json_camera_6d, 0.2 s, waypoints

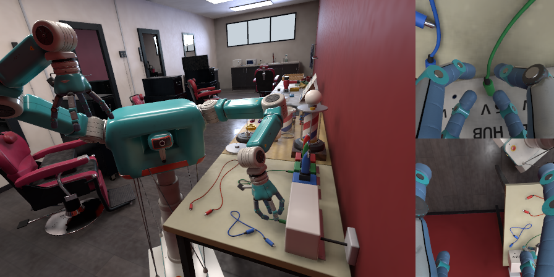R -352 -53 590, 9 92 37, 95 -20 25, 126, tips 0 -73 123, 72 0 123, 0 72 123, -72 0 123. L 221 257 709, 37 92 15, -7 -13 99, 31, tips 0 22 124, 22 0 123, 0 -22 123, -22 0 123. Base. Camera 574, -9 -92 -37
{"right": {"position": [-0.352, -0.053, 0.590], "rotation": [-0.304, -0.330, 0.894, 0.948, -0.195, 0.251], "gripper": 0.126, "thumb": [0.000, -0.073, 0.123], "index": [0.072, 0.000, 0.123], "middle": [0.000, 0.072, 0.123], "ring": [-0.072, 0.000, 0.123]}, "left": {"position": [0.221, 0.257, 0.709], "rotation": [-0.926, 0.376, -0.014, -0.069, -0.132, 0.989], "gripper": 0.031, "thumb": [0.000, 0.022, 0.124], "index": [0.022, 0.000, 0.123], "middle": [0.000, -0.022, 0.123], "ring": [-0.022, 0.000, 0.123]}, "base": [0.000, 0.000, 0.000]}

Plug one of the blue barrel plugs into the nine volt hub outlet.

{"right": {"position": [-0.352, -0.053, 0.590], "rotation": [-0.304, -0.329, 0.894, 0.948, -0.195, 0.251], "gripper": 0.126, "thumb": [0.000, -0.073, 0.123], "index": [0.072, 0.000, 0.123], "middle": [0.000, 0.072, 0.123], "ring": [-0.072, 0.000, 0.123]}, "left": {"position": [0.206, 0.249, 0.694], "rotation": [-0.956, 0.287, 0.067, 0.011, -0.195, 0.981], "gripper": 0.040, "thumb": [0.000, 0.027, 0.124], "index": [0.027, 0.000, 0.123], "middle": [0.000, -0.027, 0.123], "ring": [-0.027, 0.000, 0.123]}, "base": [0.000, 0.000, 0.000]}
